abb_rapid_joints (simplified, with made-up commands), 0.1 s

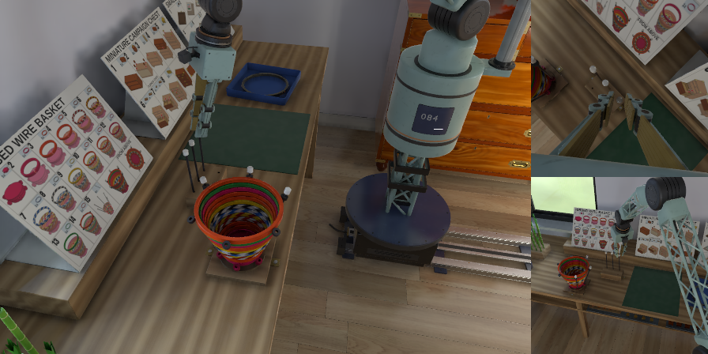R joints 51 41 92 0 32 1, 607 -716 209, 16 -20 -97, -78 -63 0, 27. Torso joints 161. Base. Camera 1506 -341 859, -74 -15 -66, -20 98 0
MoveAbsJ [51.1,41.3,92.3,-0.4,31.7,0.5], v10, fine, tool0;
g_MoveTo 26.6;
Set_torso [161.4];
Set_base [0.0,0.0,0.0];

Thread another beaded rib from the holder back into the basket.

MoveAbsJ [51.0,41.7,92.6,-0.4,30.8,0.5], v80, fine, tool0;
Set_base [0.0,0.1,0.0];
